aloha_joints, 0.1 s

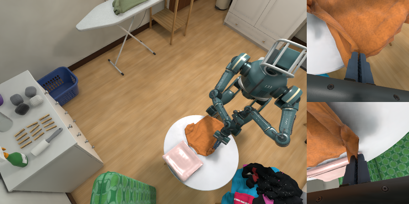R joints 56 -6 -55 68 13 -73 57, 626 89 793, 67 17 -72, -5 98 19, 3. L joints 78 28 -116 134 17 -88 -119, 373 58 738, 69 -13 -71, -64 -57 -52, 3. Torso joints 261. Base. Camera 1215 -14 2134, -34 -33 -88, -73 68 2
[1.367, 0.483, -2.027, 2.339, 0.289, -1.539, -2.078, 0.03, 0.973, -0.103, -0.953, 1.192, 0.232, -1.268, 0.999, 0.03, 0.261, 0.000, 0.000, 0.000]

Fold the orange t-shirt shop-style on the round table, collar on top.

[1.364, 0.482, -2.029, 2.336, 0.286, -1.537, -2.077, 0.05, 0.957, -0.055, -0.913, 1.240, 0.273, -1.290, 1.055, 0.00, 0.262, 0.000, 0.000, 0.000]
